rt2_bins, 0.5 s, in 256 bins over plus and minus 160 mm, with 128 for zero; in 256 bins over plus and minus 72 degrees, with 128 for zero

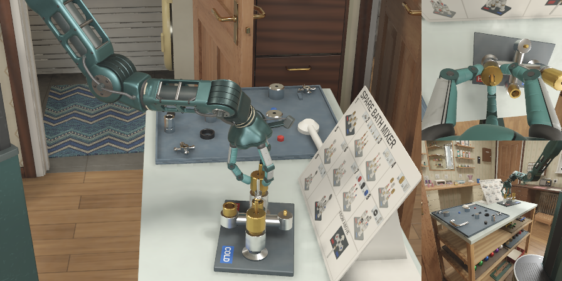R 336 -456 119, 10 -19 -98, -97 -25 -5, 35, tips 0 -27 152, 23 13 152, -22 13 151. Base. Camera -717 -1299 956, 64 60 -48, 68 -73 -1

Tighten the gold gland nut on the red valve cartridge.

0 128 129 128 146 116 33 219 128 128 128 128 128 128 128 128 128 128 128 128
